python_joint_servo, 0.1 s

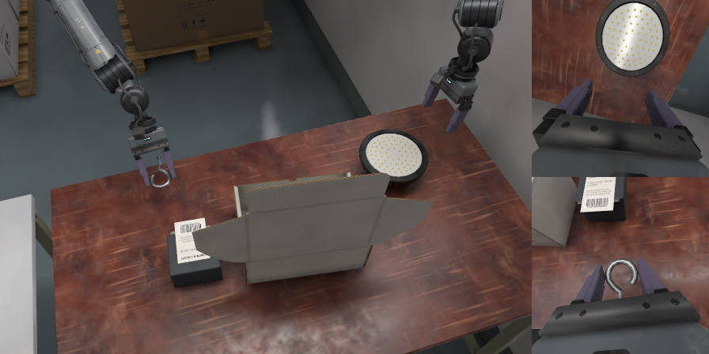R joints 75 100 -116 119 -7 -21 -91, 408 -492 91, 67 -1 -74, -2 -100 0, 58. L joints 104 37 -116 84 -64 17 -132, 580 232 194, 7 -17 -98, -100 0 -7, 94. Torso joints 441. Base. Camera 1199 -519 1102, -54 23 -81, 39 92 0
right.servo_j([1.301, 1.738, -2.028, 2.075, -0.123, -0.374, -1.586])
right.gripper.move(0.058)
left.servo_j([1.824, 0.652, -2.023, 1.472, -1.116, 0.295, -2.296])
left.gripper.move(0.094)
torso.move(0.441)
base.move(0.000, 0.000, 0.000)

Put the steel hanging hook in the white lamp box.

right.servo_j([1.304, 1.738, -2.022, 2.077, -0.131, -0.375, -1.582])
right.gripper.move(0.040)
